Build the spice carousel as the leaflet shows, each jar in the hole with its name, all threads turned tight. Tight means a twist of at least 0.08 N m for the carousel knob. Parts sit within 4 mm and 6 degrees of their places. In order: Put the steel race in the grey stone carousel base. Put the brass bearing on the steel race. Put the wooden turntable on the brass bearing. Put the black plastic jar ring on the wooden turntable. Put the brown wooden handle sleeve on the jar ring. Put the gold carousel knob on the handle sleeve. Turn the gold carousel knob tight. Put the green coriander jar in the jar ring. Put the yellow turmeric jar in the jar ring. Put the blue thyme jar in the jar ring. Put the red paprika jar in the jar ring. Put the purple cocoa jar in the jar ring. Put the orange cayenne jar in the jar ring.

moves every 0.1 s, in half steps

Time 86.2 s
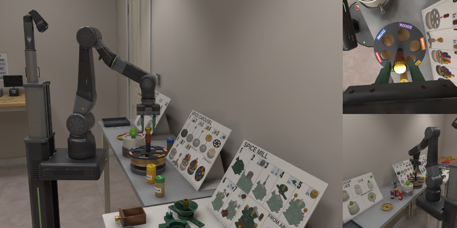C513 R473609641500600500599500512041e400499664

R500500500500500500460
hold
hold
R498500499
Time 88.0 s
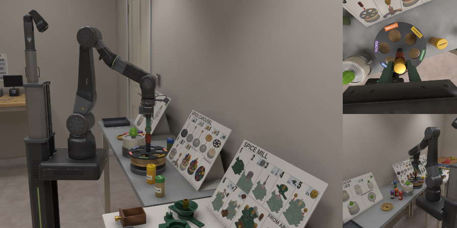C513 R473609641500600500500500400031e400499664

R500500500500606500500
R500500500500606500500
R500500500500606500500
R500500500500608500500
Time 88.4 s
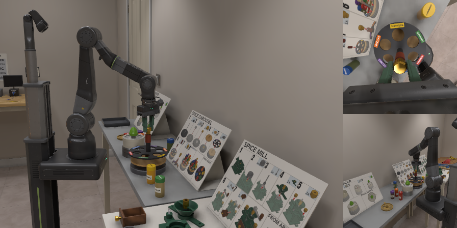C513 R473609641500600500427500432031e400499664

R500500500500608500500
R500500500500606500500
R500500500500606500500
R500500500500606500500
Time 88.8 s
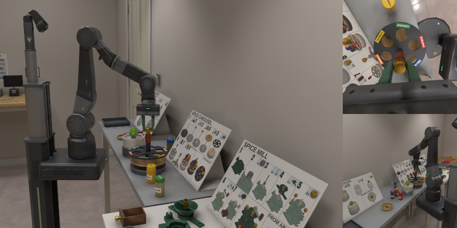C513 R473609641500600500400500497031e400499664

R500500500500606500500
R500500500500606500500
R500500500500606500500
R500500500500602500500
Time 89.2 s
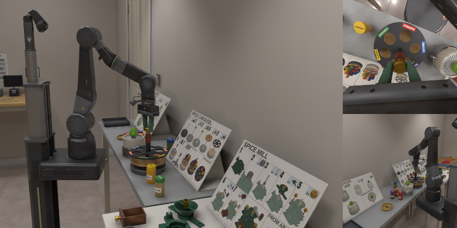C513 R473610641500600500437500578031e400499664

R500500500500582500500
R500500500500556500510
R500500500500528500500
R500500500500508500500
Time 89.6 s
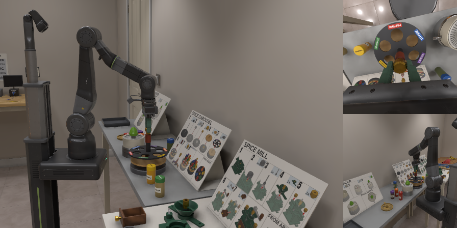C513 R473610641500600500478500597034e400499664

hold
R499500502500494500500
R497500501500464500500
R498500499500430500500
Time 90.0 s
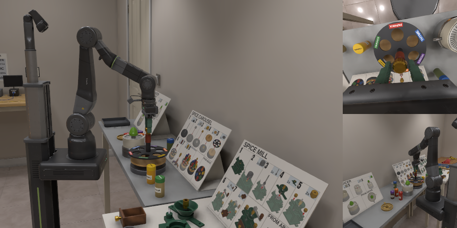C513 R473610641500600500467500594041e400499664

R498498499500408500500
R500498500500398500500
R500500500500394500500
R500500500500394500500
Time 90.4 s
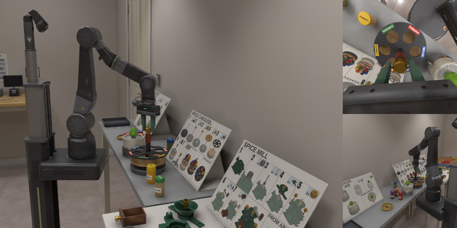C513 R473610641500600500411500546041e400499664

R497500501500394500500
R497498501500394500500
R500498500500394500500
R500500500500394500500
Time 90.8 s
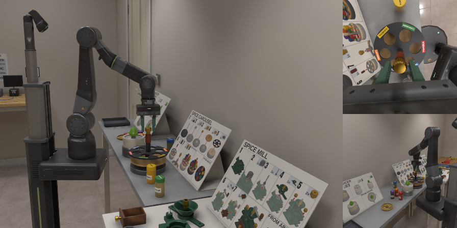C513 R473609641500600500406500466041e400499664

R500500500500394500500
R497500501500394500500
R497500501500394500500
R500500500498394499500
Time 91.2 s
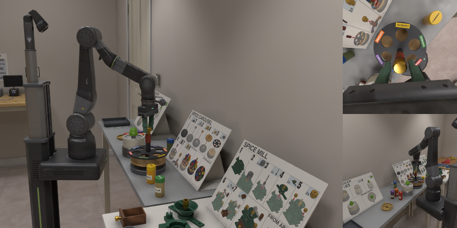C513 R473610641500600500451500413041e400499664

R500498500498394499500
R498498499500394500500
R498500499500394500500
R500500500500394500500
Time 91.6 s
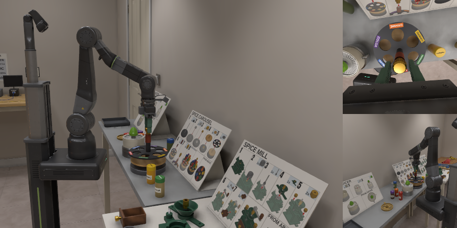C513 R473610641500600500540500408041e400499664

R499500502500394500500
R499500502500394500500
R498498499498392499500
R498498499498396499500
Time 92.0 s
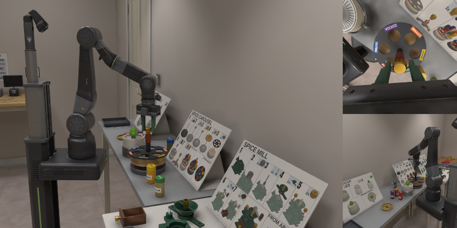C513 R473610641500600500594500467041e400499664

R499500502500420500500
R500500500500446500500
R500500500500472500500
R498498499500490500500
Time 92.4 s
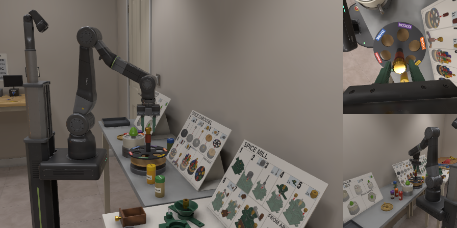C513 R473610641500600500599500511041e400499664

hold
R500500500500502500460
hold
R499500502500500500500
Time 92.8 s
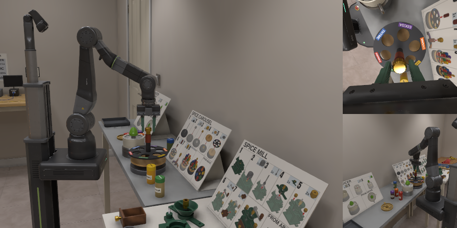C513 R473610641500600500599500512041e400499664

hold
hold
hold
hold
hold
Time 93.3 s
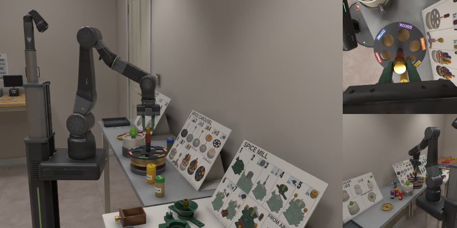C513 R473610641500600500599500512031e400499664

R500498500500536500500
R500498500500574500500
R500500500500594500500
R500500500500602500500
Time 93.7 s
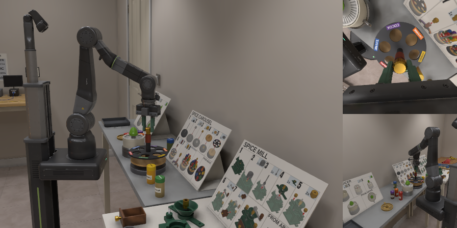C513 R473610641500600500590500456031e400499664

R500500500500606500500
R500500500500606500500
R500500500500606500500
R500500500500606500500
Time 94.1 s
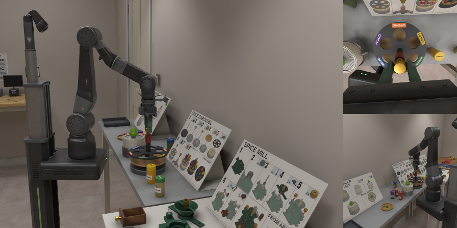C513 R473610641500600500530500404031e400499664

R500500500500606500500
R500500500500606500500
R500500500500606500500
R500500500500606500500
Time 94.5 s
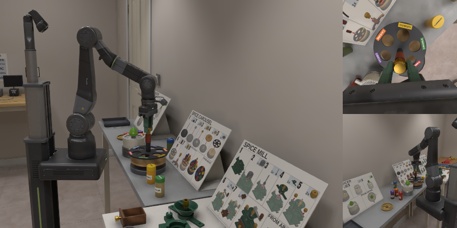C513 R473610641500600500451500413031e400499664

R500500500500606500500
R500500500500606500500
R500500500500606500500
R500500500500606500500
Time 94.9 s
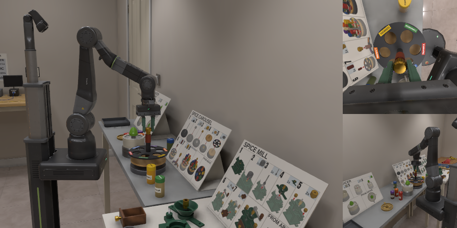C513 R473610641500600500403500477031e400499664

R500500500500608500500
R500500500500608500500
R500500500500606500500
R500500500500606500500
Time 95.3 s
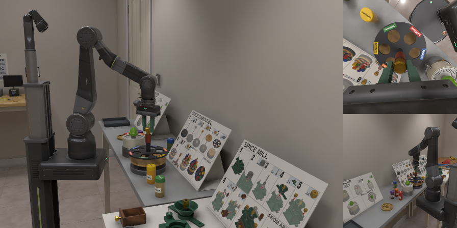C513 R473610641500600500417500555031e400499664

R500500500500606500500
R500500500500602500500
R500500500500582500500
R500500500500558500500
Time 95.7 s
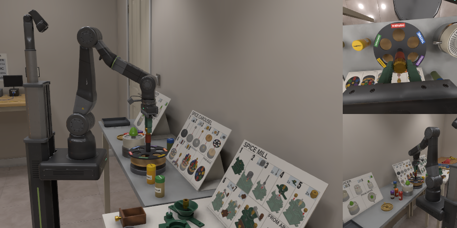C513 R473610641500600500469500595032e400499664

R498500499500532500500
hold
hold
R500500500500500500510
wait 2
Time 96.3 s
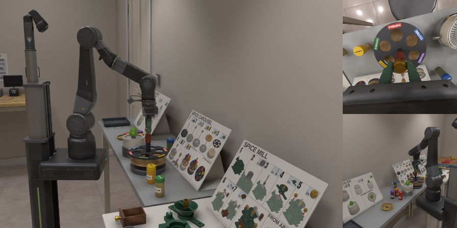C513 R473610641500600500478500597031e400499664

hold
R498498499500496500500
R497498501500472500500
R499500502500446500500
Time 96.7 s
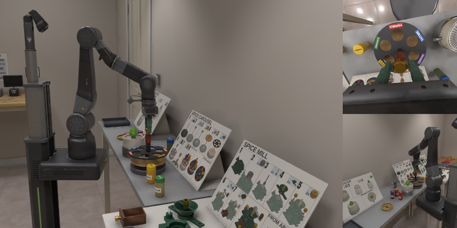C513 R473610641500600500469500595041e400499664

R500500500500428500500
R500500500500420500500
R498498499500418500500
R498498499500420500500
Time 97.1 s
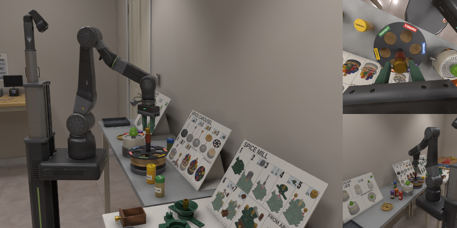C513 R473610641500600500426500568041e400499664

R498500499500436500500
R499500502500456500500
R499500502500478500500
hold
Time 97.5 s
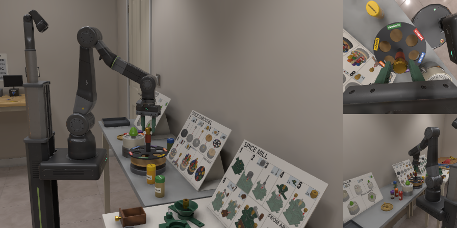C513 R473610641500600500405500530041e400499664

hold
R498498499500500500460
hold
R500500500
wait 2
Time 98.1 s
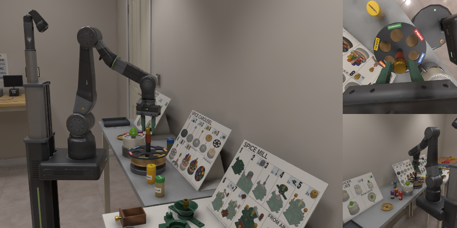C513 R473610641500600500405500530032e400499664

hold
R500498500500504500500
R500498500501528498500
R500498500501556498500
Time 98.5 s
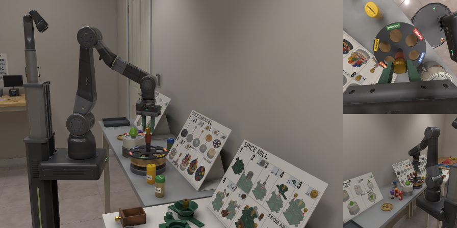C513 R473610641500600500407500538032e400499664

R500498500500574500500
R500500500500582500500
R500500500500586500500
R500500500500582500500
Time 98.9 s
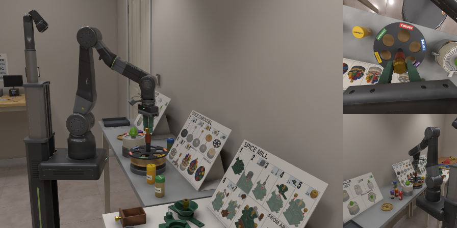C513 R473610641500600500444500583032e400499664

R499500502500566500500
R500498500500546500500
R500498500500526500500
hold
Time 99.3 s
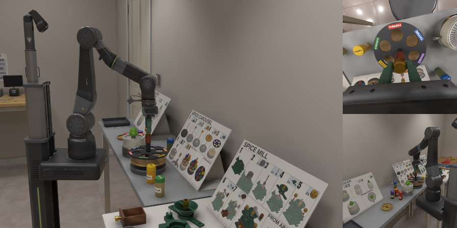C513 R473610641500600500477500597031e400499664

hold
R500500500500502500510
hold
hold
hold
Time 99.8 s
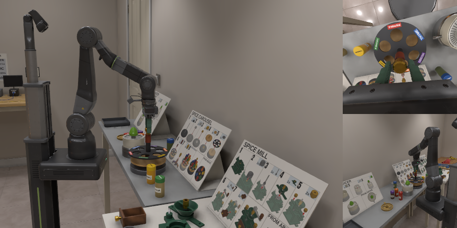C513 R473610641500600500478500598041e400499664

R498500499500500500500
hold
R497498501500494500500
R499498502500464500500
R500500500500432500500
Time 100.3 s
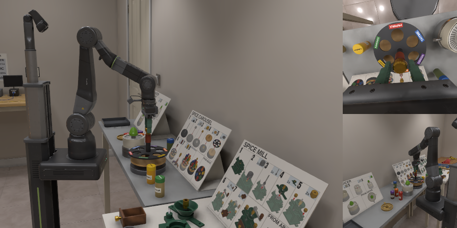C513 R473610641500600500467500594041e400499664

R500500500500412500500
R500500500500402500500
R498498499500396500500
R498498499500396500500
